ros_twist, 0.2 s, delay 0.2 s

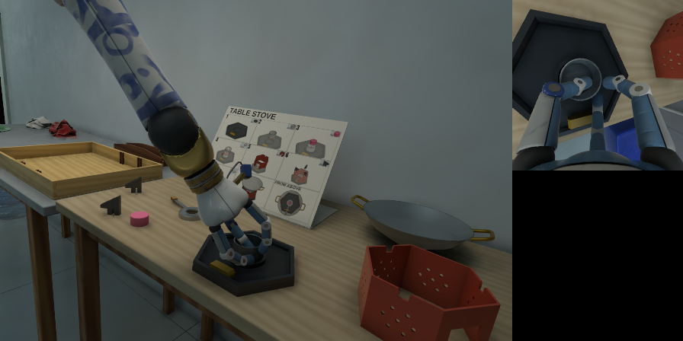R 423 -501 41, 30 -48 -82, -71 -69 15, 19, tips 0 -18 147, 15 9 146, -14 8 146. Base. Camera -41 -653 312, 92 32 -24, 35 -93 10

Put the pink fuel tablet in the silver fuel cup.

twist: {linear: {x: -0.028, y: 0.040, z: 0.063}, angular: {x: 0.00, y: 0.00, z: 0.00}}
gripper: {position: 0.028}
thumb: {thumb_x: 0.000, thumb_y: -0.024, thumb_z: 0.000}
index: {index_x: 0.023, index_y: 0.015, index_z: -0.001}
middle: {middle_x: -0.025, middle_y: 0.016, middle_z: 0.003}
cmd_vel: {linear: {x: 0.000, y: 0.000}, angular: {z: 0.00}}
